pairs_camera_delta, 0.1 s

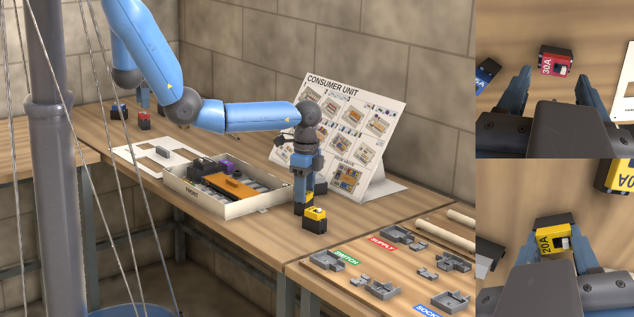R 178 95 2022, 0 94 35, -50 31 -81, 43. L -335 -201 2683, 0 94 35, 35 33 -88, 62. Base. Camera 850, 0 -94 -35

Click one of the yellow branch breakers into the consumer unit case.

R: position x=+0 y=-4 z=-1 rotation rx=+0.0 ry=+0.1 rz=+0.0 grip=-10 | L: position x=+0 y=+0 z=+0
